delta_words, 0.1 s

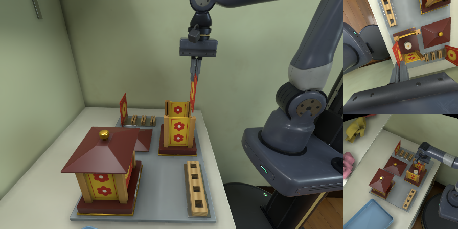R 83 185 572, 0 100 1, -100 0 0, 2. Base. Camera 477, 2 50 86, 100 -4 0

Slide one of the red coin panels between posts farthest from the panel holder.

R left 1 down 3 near 2 tipaway 0 close 2 B500500500
